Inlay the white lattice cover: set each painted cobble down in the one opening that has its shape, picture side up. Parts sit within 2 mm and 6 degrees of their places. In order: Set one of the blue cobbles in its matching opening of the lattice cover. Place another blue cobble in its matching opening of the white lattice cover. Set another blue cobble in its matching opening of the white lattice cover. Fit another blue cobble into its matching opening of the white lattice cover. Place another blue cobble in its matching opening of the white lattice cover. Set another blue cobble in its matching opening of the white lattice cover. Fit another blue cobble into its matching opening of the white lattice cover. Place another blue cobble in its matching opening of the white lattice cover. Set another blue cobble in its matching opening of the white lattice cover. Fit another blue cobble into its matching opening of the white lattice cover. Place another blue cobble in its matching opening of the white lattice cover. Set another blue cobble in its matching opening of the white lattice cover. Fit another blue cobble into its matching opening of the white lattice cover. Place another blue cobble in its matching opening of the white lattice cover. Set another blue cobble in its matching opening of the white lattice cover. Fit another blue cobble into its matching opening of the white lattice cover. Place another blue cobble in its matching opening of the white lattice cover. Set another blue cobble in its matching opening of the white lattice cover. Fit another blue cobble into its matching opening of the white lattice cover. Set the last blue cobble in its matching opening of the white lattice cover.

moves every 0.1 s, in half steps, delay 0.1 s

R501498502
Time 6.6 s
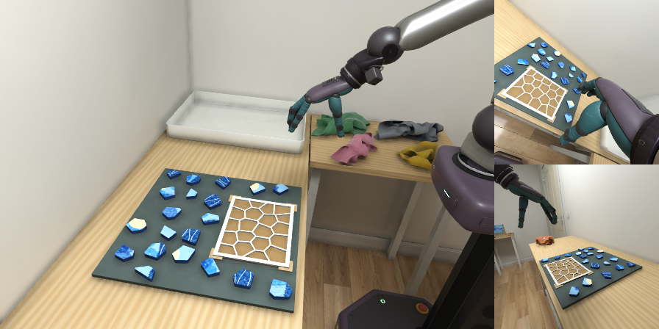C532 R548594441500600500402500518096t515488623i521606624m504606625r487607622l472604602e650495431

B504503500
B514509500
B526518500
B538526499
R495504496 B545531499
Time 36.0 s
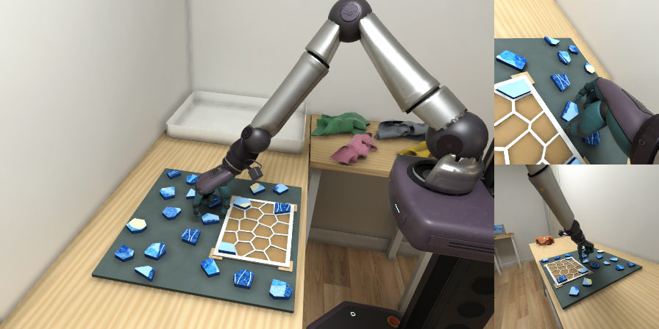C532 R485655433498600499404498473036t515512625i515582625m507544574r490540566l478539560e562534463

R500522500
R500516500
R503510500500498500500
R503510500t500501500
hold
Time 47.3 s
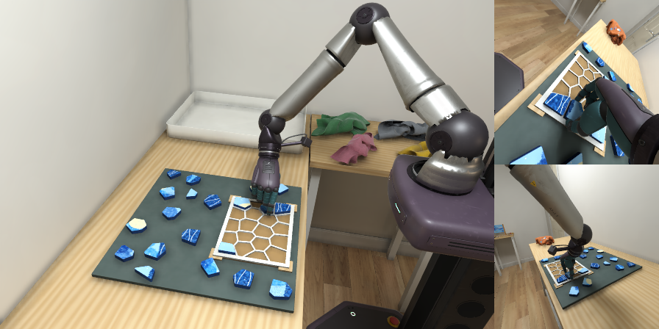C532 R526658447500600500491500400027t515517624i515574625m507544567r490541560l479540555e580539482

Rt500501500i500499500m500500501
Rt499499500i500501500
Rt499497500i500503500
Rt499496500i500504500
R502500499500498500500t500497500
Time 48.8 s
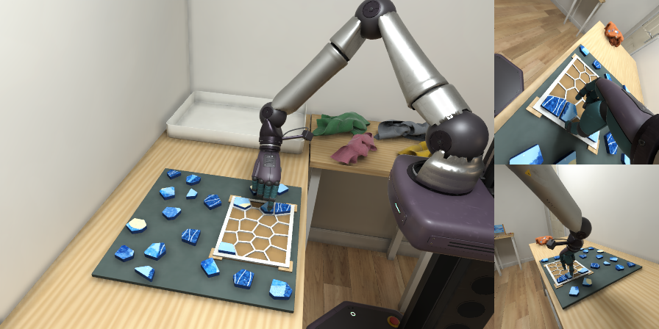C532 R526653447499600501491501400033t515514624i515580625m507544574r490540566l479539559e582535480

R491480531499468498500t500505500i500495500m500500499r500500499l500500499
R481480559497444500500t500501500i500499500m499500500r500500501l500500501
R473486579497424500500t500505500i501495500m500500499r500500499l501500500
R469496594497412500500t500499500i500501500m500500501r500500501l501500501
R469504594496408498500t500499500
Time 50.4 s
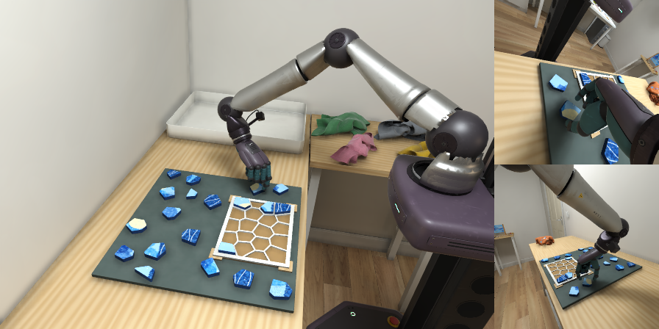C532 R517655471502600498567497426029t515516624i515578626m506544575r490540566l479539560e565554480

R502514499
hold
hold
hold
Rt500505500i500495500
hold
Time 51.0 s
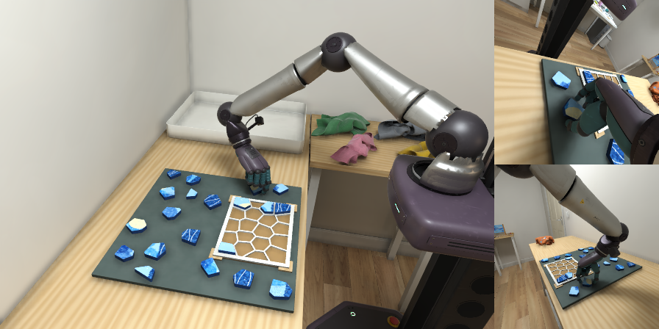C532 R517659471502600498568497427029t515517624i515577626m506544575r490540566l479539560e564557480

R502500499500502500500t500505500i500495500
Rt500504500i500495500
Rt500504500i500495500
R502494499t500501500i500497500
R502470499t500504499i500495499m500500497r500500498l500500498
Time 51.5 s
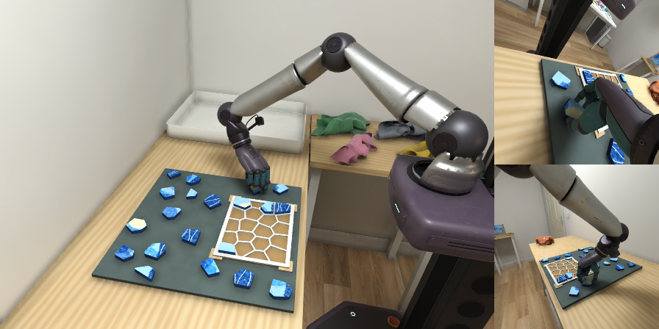C532 R517659471502600498567497426021t515522625i515572626m506544575r490540566l479539560e564557480

R502448499r500500497l500500497
R500444493500514500500t500507499i500493499m500500497
R494456485500532500500m500500497r500500497l500500497
R490472473500558500500i501494499m500500497r500500497
R486484463500580500500m500500497l500501498
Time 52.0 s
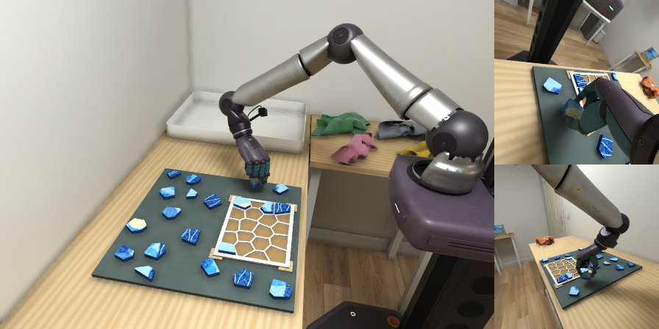C532 R516651470502600498559497419020t515522624i515571626m507544570r490540562l479539556e567551480

R483490456501594502500
R481496454500598500500r499501499
R481496454498600501500
R481498454498600501500
R481498454500602503500e542450494
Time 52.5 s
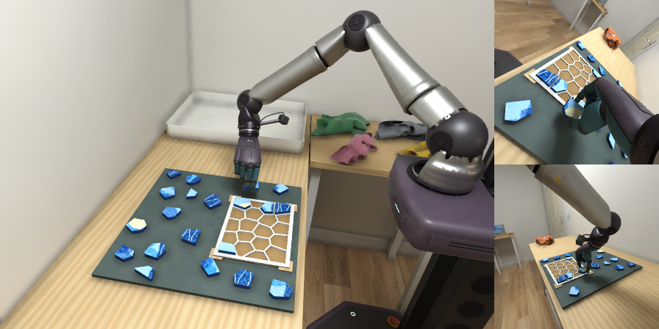C532 R512649461500600497494497400020t515522624i515571626m507544568r490541560l478540555e576543483

R481498454501600502500
R481500454501600502500
R481500454500600500500
R481500454500602500500
R481498454500600500500
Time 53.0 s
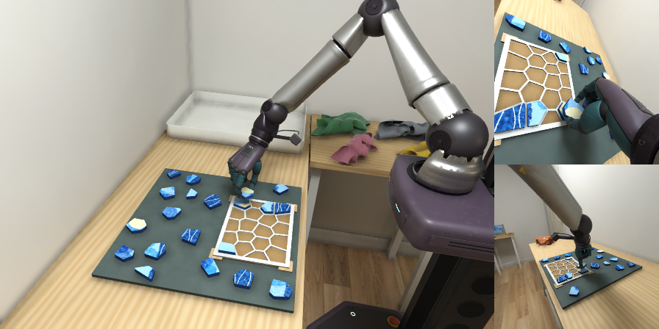C532 R508649451498600498427497432020t515522624i515571626m507544568r490541560l478540555e584533480

R483502453501600502500
R484508455501596502500
R487522462501582502500e462532503
R490534473503562500500e457548512
R495530484502536499500
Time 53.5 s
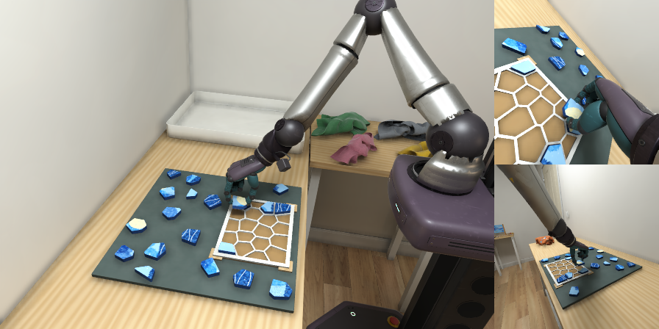C532 R503652441497600499400497495020t515522624i515571626m507544568r490541560l478540555e581532477

hold
hold
R503500500501500502500
hold
hold
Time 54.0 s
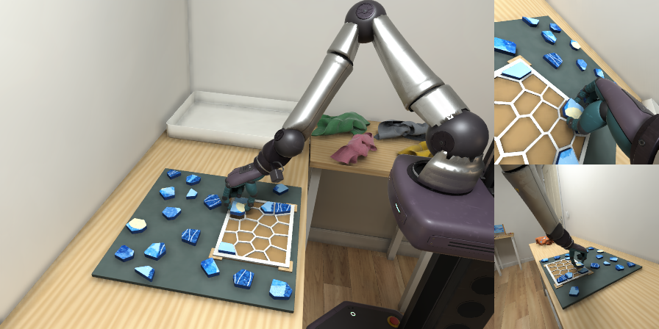C532 R503655440497600501400497506020t515522624i515571626m507544568r490541560l478540555e576537479

hold
R502504499500502500500
R500510497500504500500
R500516497500504500500
R500516500
R503512500500502500500
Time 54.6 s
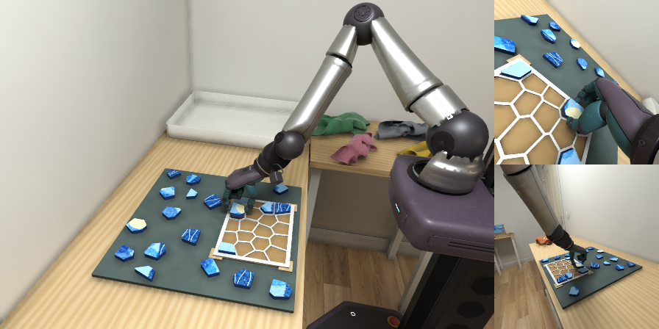C532 R503656440497600501400497507020t515522624i515571626m507544568r490541560l478540555e576539479

hold
hold
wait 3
Rt501503500i500497500
Rt500499500i500499500
Rt500498500i500502500
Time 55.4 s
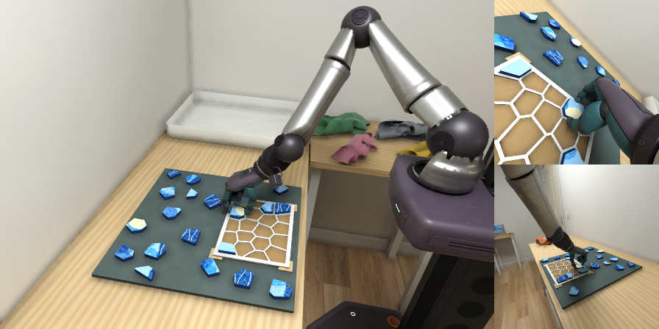C532 R503658440497600501400497508020t515522624i515571626m507544568r490541560l478540555e575541480

R500500500500498500500t500496500i500505500
Rt500496500i500505500
Rt500498500
Rt500499500i500503500
R502494499m500500503r500500502l500500502
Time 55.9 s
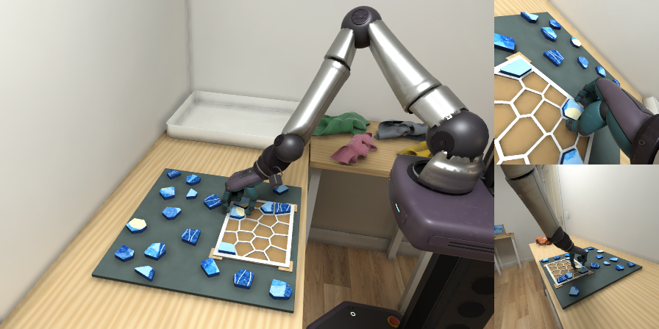C532 R503658440497600501400497507028t515517625i515576626m507544568r490541560l478540555e575541480

R502476499m500500505r500500503l500499504
R502460499500502500500i500499500r500501503
R502462499t500501500m500500503r500500502
Rr500500502l501500501
Rm500500501l501500501
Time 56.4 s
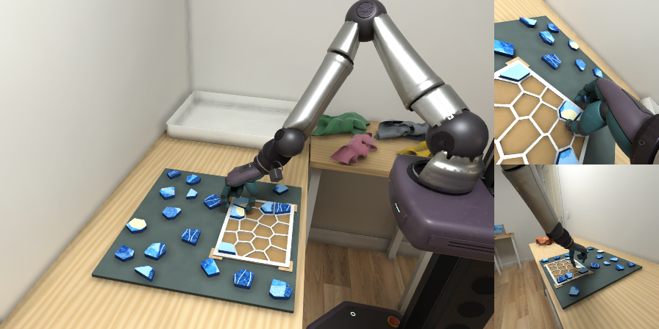C532 R503653440497600501400497508028t515517625i515576626m507544573r490541564l478539558e576535477

Rr500500502
hold
R499498496500498500500t500505500i500495500m500500501
R483490480500488500500t500505499i500494499m500499500r500500499
R462482458500474500500t500504500i500496500r500499500
R430480425500456500500t500504499i500496499m500500499e446484443
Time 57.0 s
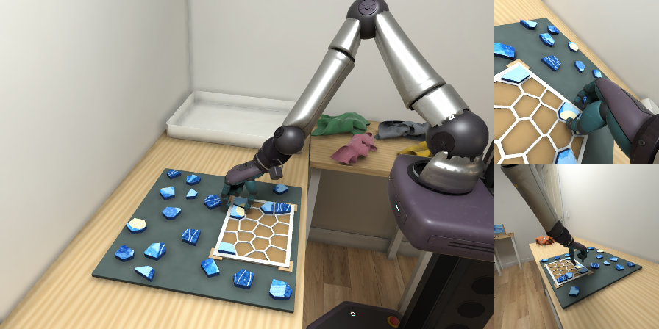C532 R503652440498600501400497507023t515520625i515573626m507544574r490541566l479539559e576534476

R406484398500440503500t500499500i499500500m500500501e420486414
R390492380500430503500t500499500i500501500e401490381
R387496375500426503500t500499500e395494352
R385496373500426500500e399510344
R383492373500426503500e407534355
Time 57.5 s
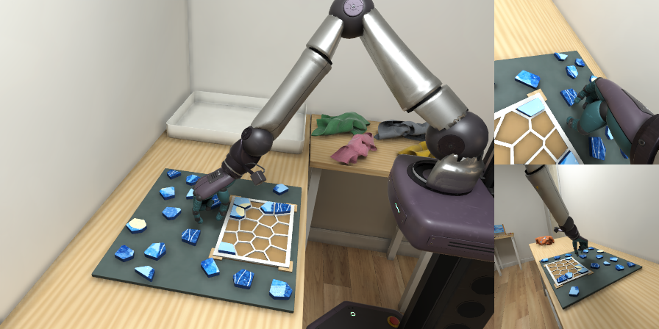C532 R483650419498600499407498464020t515523624i515571625m507543575r490540566l479539559e559531455

R384498371498424501500e411564374
R391506377498426501500
R408520397498438501500
R432532423500454500500
R461526457498474501500
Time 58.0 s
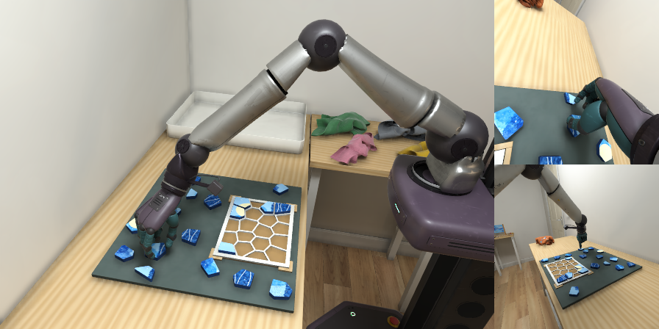C532 R457651392498600497439497421019t515523624i515571625m507543575r490540566l479539559e540544428

R483514483
hold
R501498502
hold
hold
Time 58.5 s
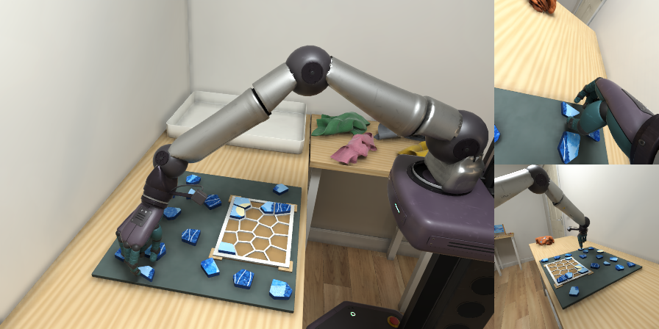C532 R452655386498600497449496414019t515523624i515571625m507543575r490540566l479539559e536553425

hold
R502496503
R504496505
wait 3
R503506500
R503516500
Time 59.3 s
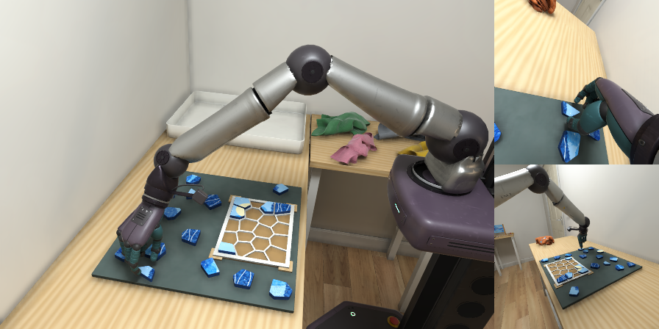C532 R452655387498600497449496414019t515523624i515571625m507543575r490540566l479539559e536553425

R503524500
R503524500
hold
R503506500
hold
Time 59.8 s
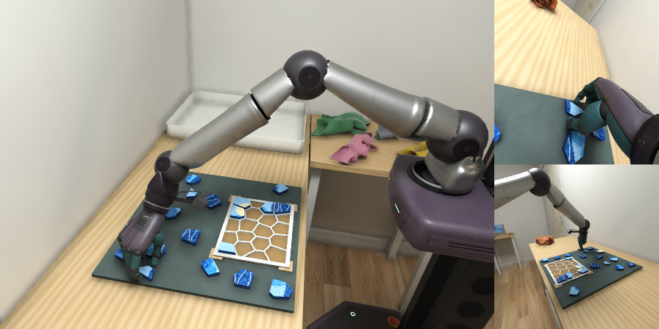C532 R452659386498600497449496414019t515523624i515571625m507543575r490540566l479539559e535556425

hold
hold
R501498502500498500500t500504500i500495500
hold
Rt500504500i500495500
Rt500503500i500495500
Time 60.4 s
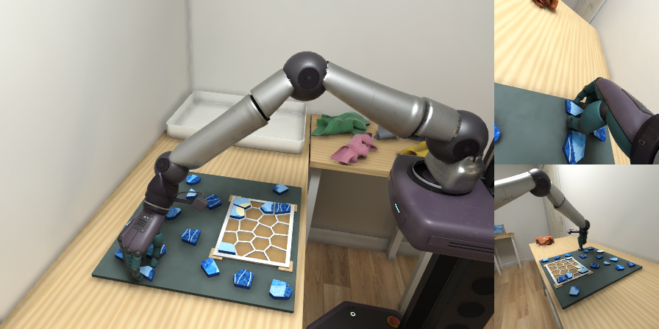C532 R452659386498600497449496414015t515526624i515568625m507543575r490540566l479539559e535556425

Rt500503500i500495500
Rt500499500i500499500
Rt500503499i500496498m500500498r500501499l500500499
R503494500t500504499m500500497r500500497l500500498
R503470500t501506499i501495499m500500497l500500497
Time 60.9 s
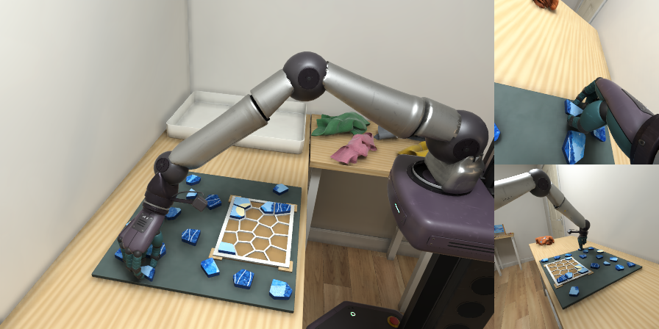C532 R452659386498600497449496414012t515527624i515564625m507543574r490540566l479539559e535556425

R507448502m500500497r500500497
R526442508501496502500m500500497r500501497l501501498
R552456514500492500500m500500497l501501498
R589472524500484500500i500495499r500501498l500501498
R621484531500480500500
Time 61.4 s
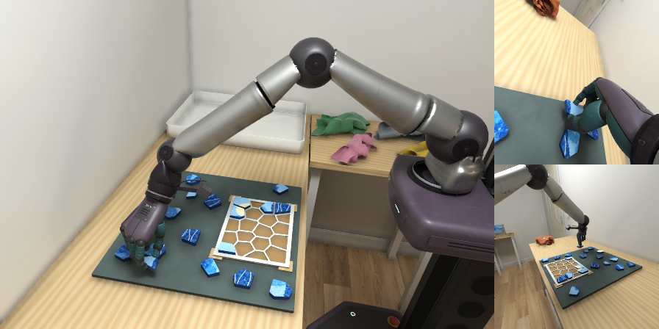C532 R456651387498600497451496413011t515528624i516564625m507543569r490541561l479540555e538548427

R643490537500476500500e552432561
R650494537499474498500
R651496538499472498500
R651498538499472498500
R651502538500472500500t500505499m500501499
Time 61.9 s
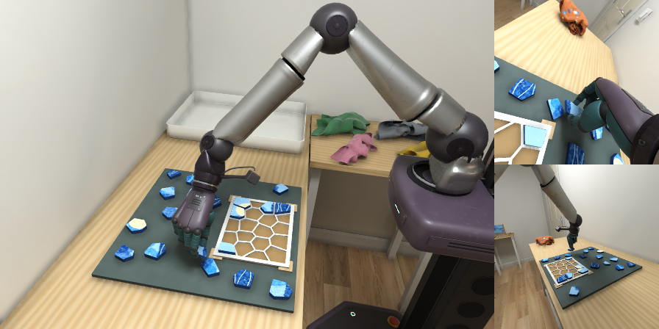C532 R485649394498600497467496406011t515528624i515564626m507543568r490541560l478540554e549534440

R646508537500474500500
R624522531499478498500e532486541
R594534523500482497500e514504532
R554530513e501510519
Re497510510
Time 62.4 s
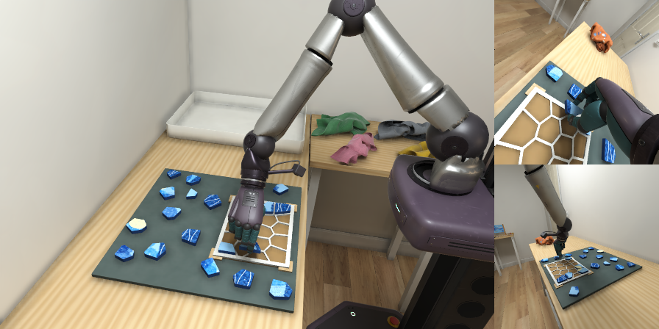C532 R513652402499600496484496401012t515528624i515564626m507544567r490541560l478540554e559528452

R508504501
hold
R503500500
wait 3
R500500500
hold
hold
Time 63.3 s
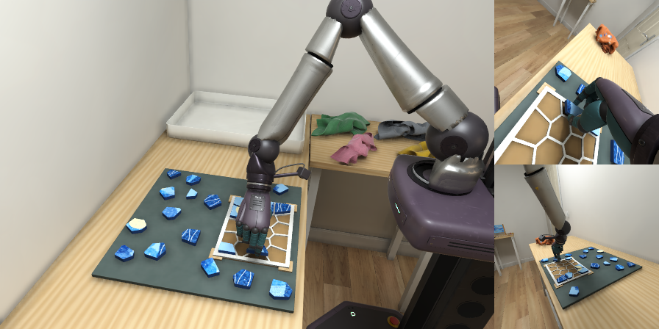C532 R516655402500600497486497401012t515528624i515564626m507544567r490541560l478540554e558529453

hold
R503506498498498501500
R503512498498496501500
R502516499
R501516502
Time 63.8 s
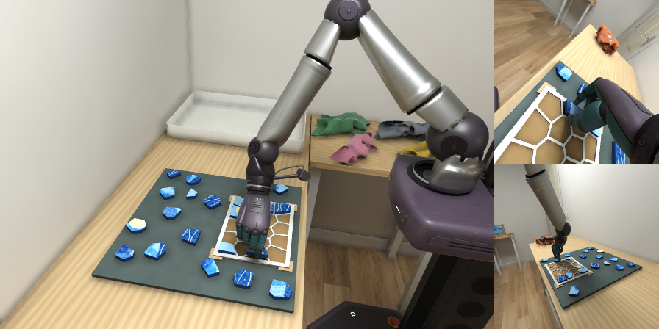C532 R516656402499600496487496401012t515528624i515564626m507544567r490541560l478540554e558531454

hold
R503506500
hold
hold
Rt500503499i501496499
Rt500501500i500499500
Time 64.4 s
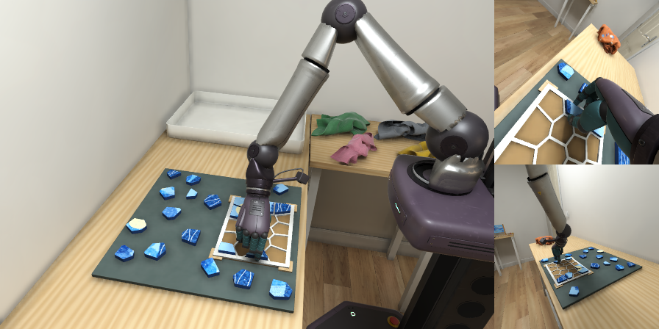C532 R516658402499600496488496401012t515528624i515564626m507544567r490541560l478540554e557533454

Rt500499500i500501500
Rt500497500i500504500
R503498500500502500500t500495500i500506500
R503496500t500485500i500519500m500500502r500500502l500500502
R501476502t500488500i500520499r500500503
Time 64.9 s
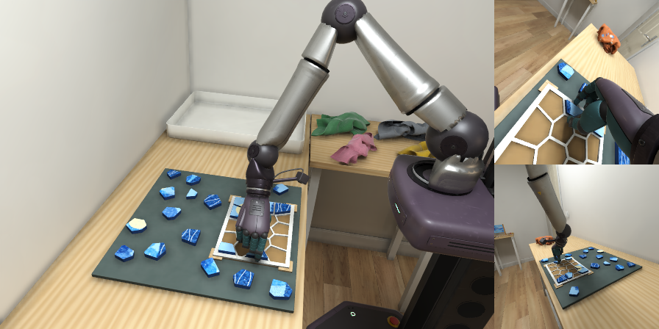C532 R516658402499600496487496401019t515523624i515569626m507544567r490541560l478540554e557533455

R497458502i500510499m499499505r500501503
R479452512501506502500i500501500m499499505r500500502l500500502
R458462528502516499500r500500502e513476483
R423476551502530499500i500498500e500494490
R392484569500542500500i500499500r500500502l501500501e489510495
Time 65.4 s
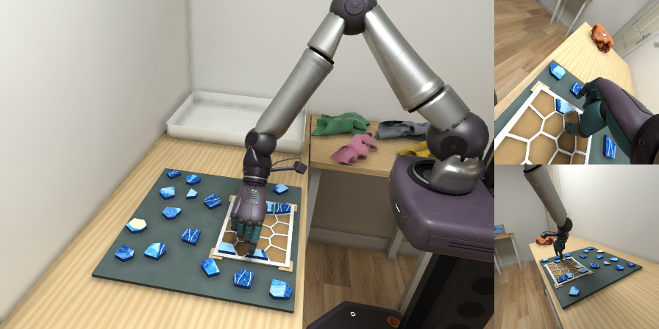C532 R511651405499600497481497402036t515512624i515582625m506543574r490541564l478540557e560528453

R373492580500550500500r500499501
R366496585500554500500r500499501
R366498585501554502500l500499501
R366500585503554500500
R366502585503552500500
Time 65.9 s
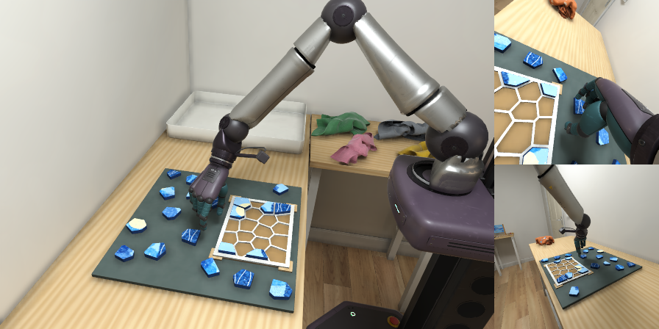C532 R484649422499600497447497415036t515512624i515582625m506543574r490540566l479540559e556532452

R370506582501552502500
R392520569501544502500
R419532552501534502500
R455530530
R481516514501508502500
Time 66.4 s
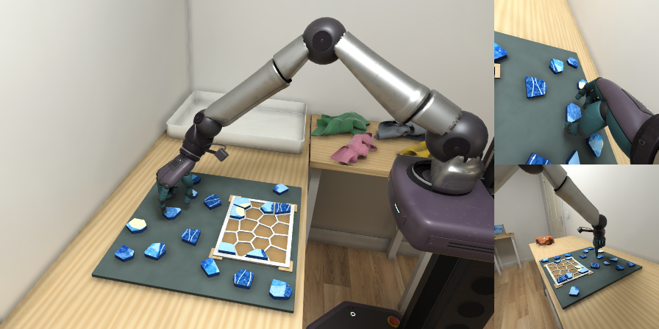C532 R459653437499600498422498437036t515512624i515582625m506543574r490540566l478539559e547543449

hold
hold
hold
R502510499500502500500t500499500i500501500
R502520499e491514494
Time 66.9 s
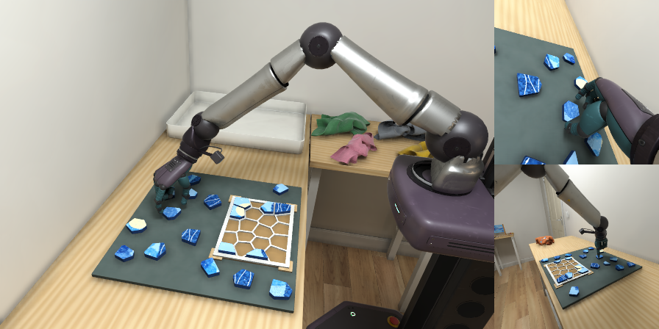C532 R458654438498600499421498439036t515512624i515582625m506543574r490540566l478539559e545546449

R502526499
R502524499
hold
R503506500
hold
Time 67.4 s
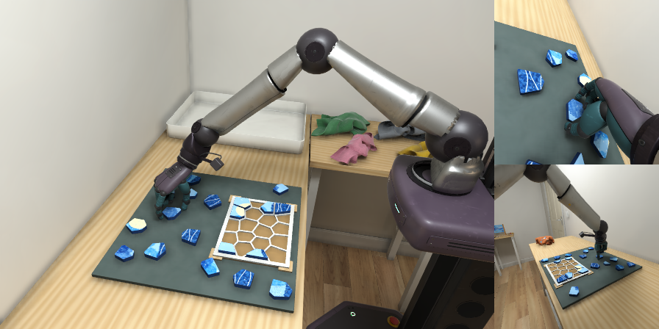C532 R458659438498600499421498439037t515511624i515582625m506543574r490540566l478539559e544549449

hold
Rt500505500i500495500
hold
Rt500505500i500495500
Rt500504500i500495500
R501498502500502500500i500495500
R501494502t500501500i500499500
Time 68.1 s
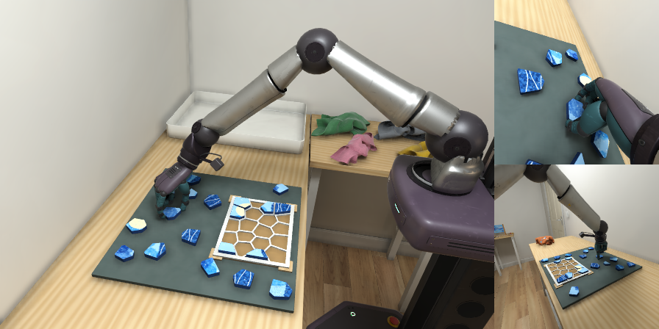C532 R458659438498600499421498439029t515516624i515577625m506543574r490540566l478539559e544549449

R503472500500500500500t500504500i500496500m500500498r500500498l501500499
R504448499500500500500m500500497r500500497l501500497
R512444493500514500500t500506499i500494499m500500497r500500497
R524456485500532500500t501506499m500500497r500500497l500500498
R542474472500558500500m500500497l500501498
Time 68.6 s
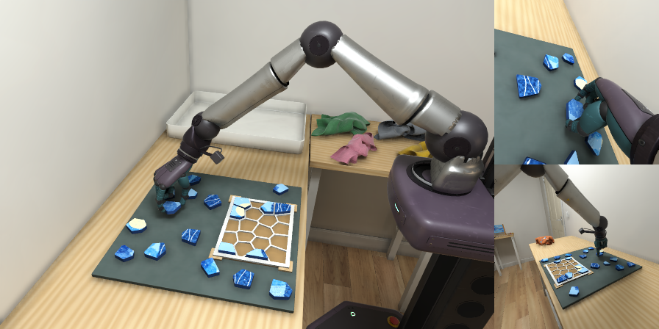C532 R458653438498600499419498441028t515517624i515575626m506543571r490540563l479539557e546544448

R558484460502580499500r500501498
R569490455502594499500t500506500m500501498
R573494454502600499500e521440438
R574498456500600497500e511454427
R574500456500600497500e503466416
